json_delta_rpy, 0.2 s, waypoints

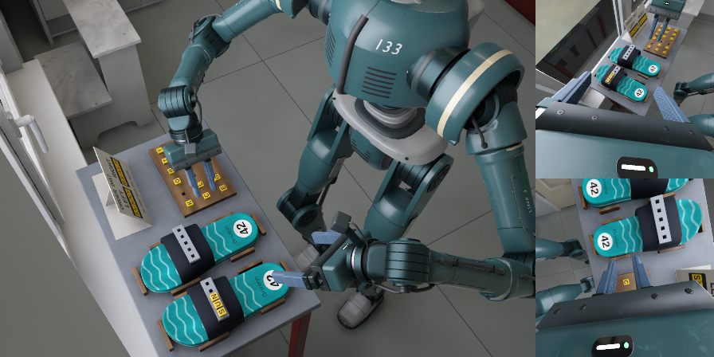R 426 -117 127, 10 48 -87, 98 -20 1, 27. L 439 200 294, 31 -72 -62, -95 -19 -26, 110. Base. Camera 772 495 1179, -37 -43 -83, -77 64 1

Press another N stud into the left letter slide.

{"right": {"position": {"x": -53.0, "y": -82.4, "z": -10.3}, "rotation": {"roll": 1.8, "pitch": -0.1, "yaw": -0.8}}, "left": {"position": {"x": 0.3, "y": 0.0, "z": -0.1}, "rotation": {"roll": 0.1, "pitch": 0.0, "yaw": 0.0}}, "base": {"forward": -0.6, "left": 0.0, "turn_left": 0.0}}
